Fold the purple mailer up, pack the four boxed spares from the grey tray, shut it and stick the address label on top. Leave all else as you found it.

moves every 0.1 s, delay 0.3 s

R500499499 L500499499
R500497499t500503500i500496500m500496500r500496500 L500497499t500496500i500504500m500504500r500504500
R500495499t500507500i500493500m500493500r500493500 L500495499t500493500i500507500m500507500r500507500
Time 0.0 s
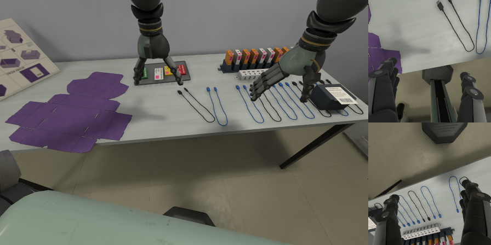C552 R571574337499600500402499519126t500425645i523574647m500574647r477574647e604493270 L477575359499600500598501481126t500576645i523426647m500426647r477426647e421491308 E511552

R499495498t500510500i500490500m500490500r500490500 L499495499t500490500i500510500m500510500r500510500
Rt500511500i500490500m500490500r500490500 Lt500489500i500510500m500510500r500510500
Rt500509499i500490499m500490499r500490499 Lt500490500i500511500m500511500r500511500
Rt500507499i500489499m500489499r500489499 L500499499t500492500i500511500m500511500r500511500
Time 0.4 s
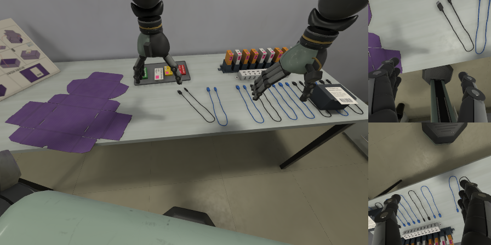C552 R571573337499600500402499519115t500433646i523565647m500565647r477565647e604492269 L477573359499600500598501481115t500568645i523435647m500435647r477435647e421491308 E511552

Rt500506500i500489500m500489500r500489500 Lt500494500i500511500m500511500r500511500
R500499499t500506500i500489500m500489500r500489500 Lt500494500i500511500m500511500r500511500
Rt500507500i500489500m500489500r500489500 Lt500494500i500511500m500511500r500511500
R500498498t500508500i500488500m500488500r500488500 L499499498t500493499i500511500m500511500r500511500
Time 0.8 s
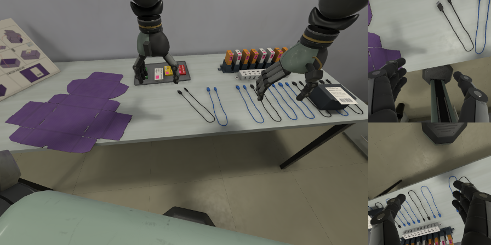C552 R571573337499600500402499519094t500441645i523552646m500552646r477552646e604492269 L477573359499600500598501481093t500559646i523448647m500448647r477448647e421491308 E511552

Rt500509500i500488500m500488500r500488500 Lt500492499i500511500m500511500r500511500
Rt500510500i500488500m500488500r500488500 L500499498t500491500i500512500m500512500r500512500
Rt500510500i500488500m500488500r500488500 Lt500490500i500512500m500512500r500512500
Rt500510500i500488500m500488500r500488500 Lt500489500i500512500m500512500r500512500
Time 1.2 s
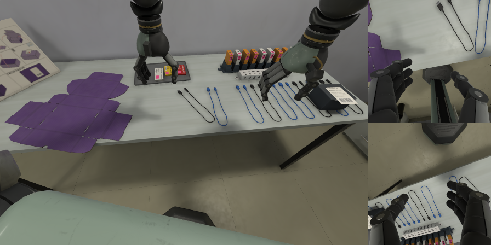C552 R571573337499600500402499519072t500449645i523538647m500538647r477538647e604492269 L476573359499600500598501481073t500551645i523460647m500460647r477460647e421491307 E511552

Rt500510500i500488500m500488500r500488500 Lt500490500i500512500m500512500r500512500
Rt500510500i500488500m500488500r500488500 Lt500490500i500512500m500512500r500512500
Rt500511500i500495500m500495500r500495500 Lt500490500i500506500m500506500r500506500
Rt500512500i500495500m500495500r500495500 Lt500488500i500506500m500506500r500506500
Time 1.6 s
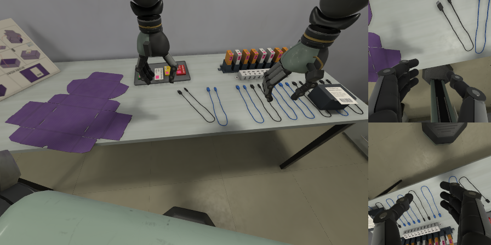C552 R571573337499600500402499519051t500458645i523526647m500526647r477526647e604492269 L477573359499600500598501481052t500542645i523473647m500473647r477473647e421491307 E511552

Rt500512500 L499498499t500488500
R499496499t500513499e498497502 L499496499t500487500e502497501
R499492499t500506498i500496499m500496499r500496499e498493502 L500492499t500497499i500503499m500503499r500503499e502493501
R500487499t500502500i500499500m500499500r500499500e499489502 L500488498t500489496i500506498m500506498r500506498e502489502
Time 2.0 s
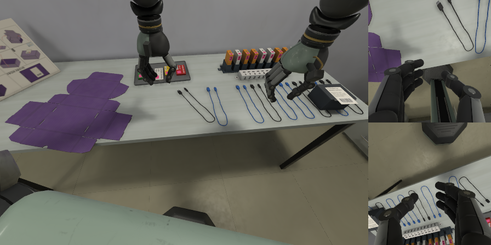C552 R571573337499600500402499519032t500470646i523519647m500519647r477519647e604492269 L477573359499600500598501481032t500530645i523481647m500481647r477481647e421491307 E511552

R500484499t500502500e499485502 L500484499t500497500i500500499m500500499r500500499e501485502
R500480499t500503500i500499500m500499500r500499500e499481502 L500480499t500498500i500499500m500499500r500499500e502482502
R500477499t500513496i500494498m500494498r500494498e498479502 L499477499t500493498i500502499m500502499r500502499e502480501
R500474499t500502500i500501500m500501500r500501500e497479501 L499474499t500486495i500507498m500507498r500507498e503478500
